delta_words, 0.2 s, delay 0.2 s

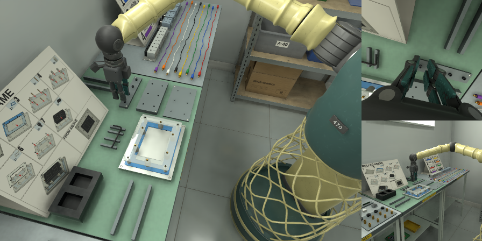R -192 650 653, 1 100 -1, 22 0 98, 21. Base. Camera 1568, 5 77 63, 100 -6 0

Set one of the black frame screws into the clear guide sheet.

R down 10 tipaway 0 B500500500
